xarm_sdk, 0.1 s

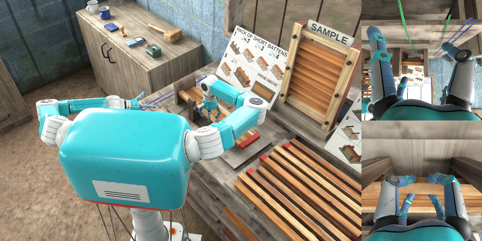R 502 -239 909, 0 0 -100, 100 4 0, 41, tips 0 -25 121, 24 0 121, 0 30 122, -30 0 122. L 496 94 932, 56 -53 -64, 16 82 -54, 100, tips 0 57 123, 90 0 114, 0 -57 123, -90 0 114. Base. Camera -686 -356 2093, 69 16 -71, 16 -98 -6
right.set_servo_cartesian([501.5, -239.0, 908.7, -180.0, 0.0, 92.2])
right.set_gripper_position(278)
right.move_thumb(0.0, -24.8, 121.5)
right.move_index(24.1, 0.0, 121.1)
right.move_middle(0.0, 29.8, 121.6)
right.move_ring(-29.6, 0.0, 122.4)
left.set_servo_cartesian([496.1, 93.8, 931.7, -139.6, 33.2, -166.2])
left.set_gripper_position(675)
left.move_thumb(0.0, 57.0, 122.9)
left.move_index(90.0, 0.0, 113.8)
left.move_middle(0.0, -56.6, 123.2)
left.move_ring(-89.6, 0.0, 114.2)
base.move(0.0, 0.0, 0.0)

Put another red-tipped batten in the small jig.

right.set_servo_cartesian([502.6, -237.0, 909.5, -180.0, -0.1, 92.3])
right.set_gripper_position(289)
right.move_thumb(0.0, -26.5, 121.6)
right.move_index(25.7, 0.0, 121.2)
right.move_middle(0.0, 31.4, 121.7)
right.move_ring(-31.2, 0.0, 122.5)
left.set_servo_cartesian([496.4, 94.1, 931.5, -139.6, 33.1, -166.2])
left.set_gripper_position(673)
left.move_thumb(0.0, 56.5, 122.7)
left.move_index(94.0, 0.0, 110.2)
left.move_middle(0.0, -56.3, 123.0)
left.move_ring(-93.2, 0.0, 111.3)
base.move(0.0, -0.1, 0.0)
